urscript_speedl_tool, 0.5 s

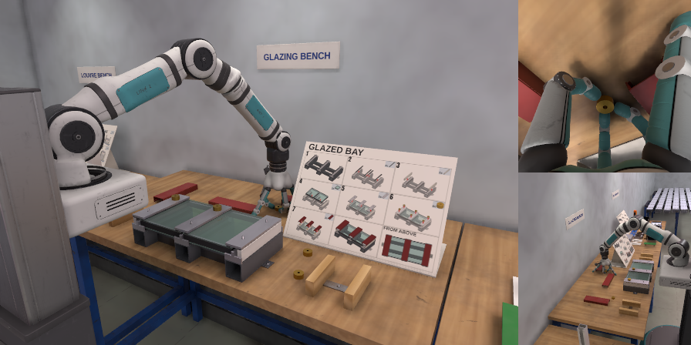R 56 513 1200, 0 100 0, 84 0 -54, 30, tips 0 -22 133, 113 -37 130, 13 19 133, -14 19 132, -108 -35 133. Base. Camera 512, -1 30 96, 100 2 0

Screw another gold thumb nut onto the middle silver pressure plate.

speedl(in_tool([0.000, 0.000, 0.000, 0.00, 0.00, 0.00]), a=5)
rq_move(244)
set_thumb([0.000, 0.009, -0.003])
set_index([0.000, 0.000, 0.002])
set_middle([-0.005, -0.008, -0.003])
set_ring([0.006, -0.007, -0.003])
set_little([0.000, 0.000, 0.000])
set_base([0.000, 0.000, 0.000])
